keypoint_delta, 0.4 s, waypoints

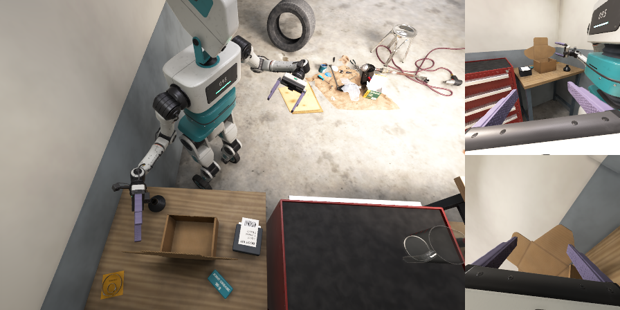R -374 815 132, 29 -20 -94, -33 90 -29, 128. L 233 840 766, -53 20 -82, -85 -13 51, 128. Base. Camera 1058, -2 88 48, 100 3 0

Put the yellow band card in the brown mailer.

R470535485566614481437531515 L500500500 B500500500
